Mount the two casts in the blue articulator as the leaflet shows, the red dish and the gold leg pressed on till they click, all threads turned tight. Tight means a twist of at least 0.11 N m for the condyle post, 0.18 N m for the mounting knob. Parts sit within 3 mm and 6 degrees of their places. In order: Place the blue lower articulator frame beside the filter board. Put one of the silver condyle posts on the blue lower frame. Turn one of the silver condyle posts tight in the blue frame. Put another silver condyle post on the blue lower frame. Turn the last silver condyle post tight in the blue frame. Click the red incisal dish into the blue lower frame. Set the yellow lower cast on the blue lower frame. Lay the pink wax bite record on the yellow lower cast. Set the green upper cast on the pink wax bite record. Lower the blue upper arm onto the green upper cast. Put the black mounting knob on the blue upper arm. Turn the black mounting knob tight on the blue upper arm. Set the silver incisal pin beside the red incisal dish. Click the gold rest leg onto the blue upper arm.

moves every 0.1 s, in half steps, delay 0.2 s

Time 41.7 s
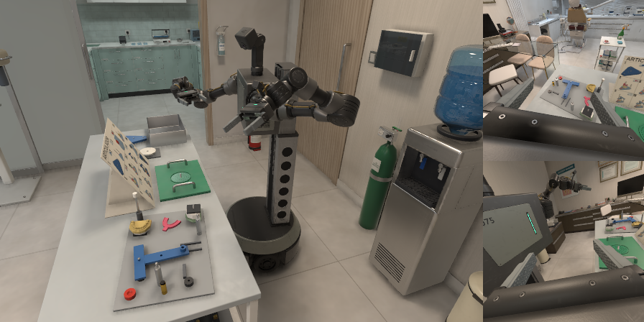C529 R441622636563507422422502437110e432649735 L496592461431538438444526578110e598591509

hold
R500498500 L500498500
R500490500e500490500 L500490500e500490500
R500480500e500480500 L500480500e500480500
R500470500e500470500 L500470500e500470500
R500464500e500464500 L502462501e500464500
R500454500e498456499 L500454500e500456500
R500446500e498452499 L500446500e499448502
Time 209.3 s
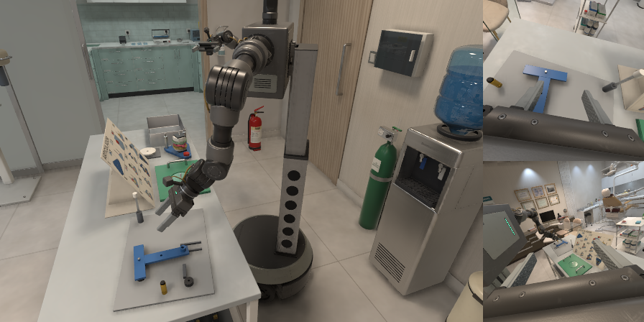C529 R450559662480508402402502520110e525579735 L435659426432569477468501595074e493548429

L493550459e476550513
L485544476e483546512
L485528490500498500500
L492512497
L498502500
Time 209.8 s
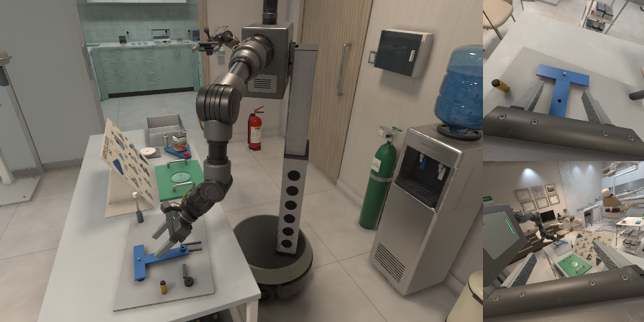C529 R450559662480508402402502520110e525580735 L434670414431568476467500594074e486560432

hold
hold
hold
hold
L492512497500502500479
L484524496
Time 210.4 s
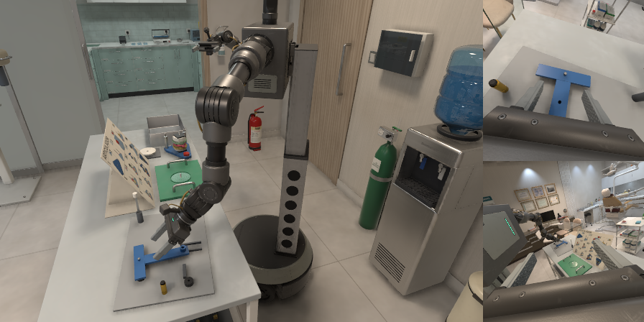C529 R450559662480508402402502520110e525580735 L433672414431568475466500594074e486562433

L477536493500502500500
L473540493
L477536491
L485526494
L492514497
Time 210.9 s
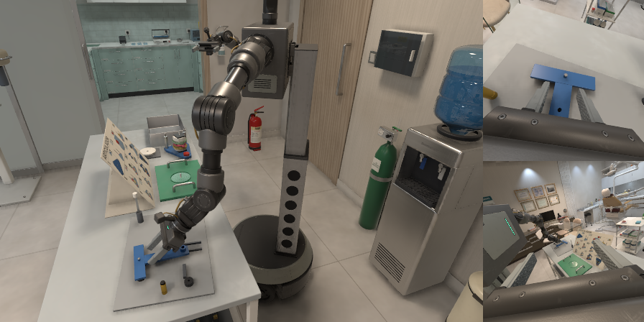C529 R450559662480508402402502520110e525580735 L428678413431568476467500594053e483569436

hold
hold
hold
hold
L500500500500500500460
L500498500500500500460
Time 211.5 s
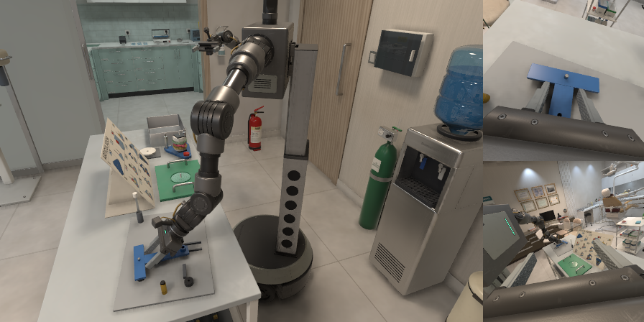C529 R450559662480508402402502520110e525580735 L426682412431568476467500594053e481573437

L502498500500500500460
L500500500500500500464
L500500500
hold
L500488500
L500466500
L500442504
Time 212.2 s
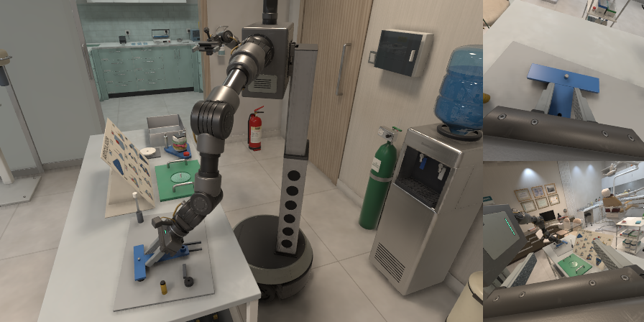C529 R450559662480508402402502520110e525580735 L426682412431568476467500594035e481573437

L500424516
L498416538500502502500
L495416562
L493422582500504500500
L489432593500504500500
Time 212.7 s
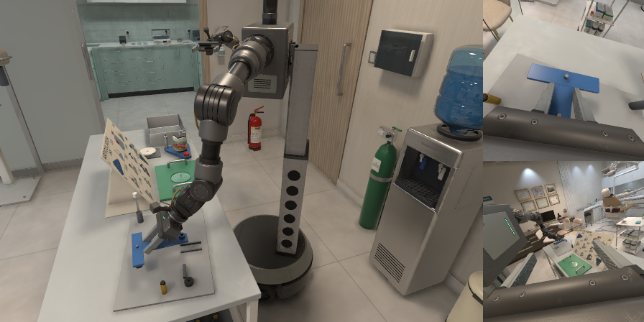C529 R450559661480508402402502520110e525580735 L426668415431568476467500594035e486558432

L488442601500508500500
L490450608502510500500
L489456610502512500500
L489462611500514500500
L489466611500518502500
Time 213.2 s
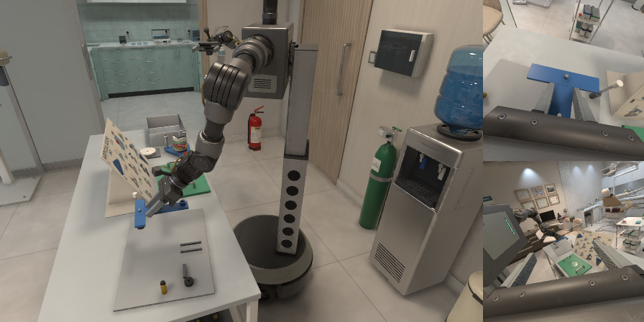C529 R450559662480508402402502520110e525580735 L424651439430568479472500596035e492547429

L489468615502522502500
L491472614502526500500
L490474620500530500500
L490476620500532500500
L490478620500532500500
